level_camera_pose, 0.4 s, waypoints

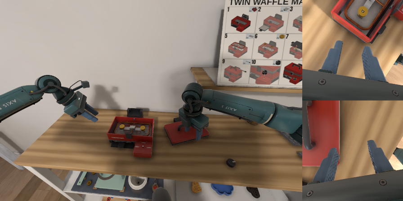R 184 411 327, 21 98 -1, 51 -12 -85, 52. L -262 366 388, 47 87 16, 32 0 -95, 36. Base. Head 4 36. Camera 523, 0 58 81, 100 0 0
R546603332521598499551488415052 L435592347547587516532500405036 B500500500 E500500

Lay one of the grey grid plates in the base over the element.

R574604328528596498540486409052 E500501
